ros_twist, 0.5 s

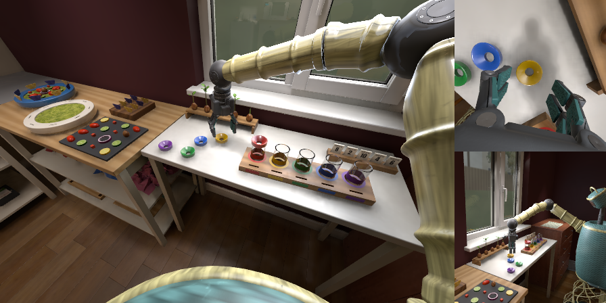R 734 180 866, -1 -1 -100, 51 -86 0, 78. Base. Camera 132 20 1298, 73 17 -67, 23 -97 0

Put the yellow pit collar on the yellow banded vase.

twist: {linear: {x: 0.010, y: 0.019, z: -0.039}, angular: {x: 0.01, y: 0.00, z: -0.02}}
gripper: {position: 0.078}
cmd_vel: {linear: {x: 0.000, y: 0.000}, angular: {z: 0.000}}
